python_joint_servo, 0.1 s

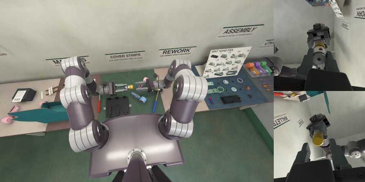R joints 16 38 63 68 -106 -93 -163, 378 -55 267, 0 100 0, -99 0 12, 46. L joints 12 66 9 108 -102 -89 161, 382 31 266, 0 -100 -1, 97 0 26, 28. Torso joints 846. Base. Camera 7 -8 903, 47 -6 -88, -12 -99 0
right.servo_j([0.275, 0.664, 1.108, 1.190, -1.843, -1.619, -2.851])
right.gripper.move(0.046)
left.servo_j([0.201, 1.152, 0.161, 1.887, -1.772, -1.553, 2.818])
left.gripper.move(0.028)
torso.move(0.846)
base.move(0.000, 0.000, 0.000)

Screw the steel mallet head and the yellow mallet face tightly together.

right.servo_j([0.252, 0.667, 1.107, 1.187, -1.821, -1.615, -2.851])
left.servo_j([0.202, 1.152, 0.161, 1.886, -1.772, -1.554, 2.818])
left.gripper.move(0.000)
